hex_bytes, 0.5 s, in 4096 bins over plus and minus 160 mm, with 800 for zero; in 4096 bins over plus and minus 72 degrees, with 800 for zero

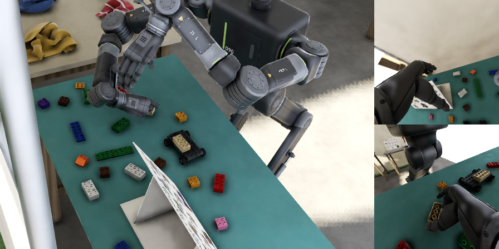R -47 1297 1455, 21 71 68, 96 0 -29, 53, tips 15 1 124, 15 93 126, 6 44 74, -10 40 66, -22 39 59. L -66 943 1181, 1 100 0, 68 0 73, 96, tips 15 12 123, 21 -106 124, 4 -106 125, -13 -107 122, -28 -104 102. Base. Camera 1341, 6 69 72, 100 -8 0

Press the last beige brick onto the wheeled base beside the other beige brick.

7108098EA8008008008577FF84D8008007CE800800800800800800800800800800800800800800800800000800800800800800800800800800800800800800800800800800800
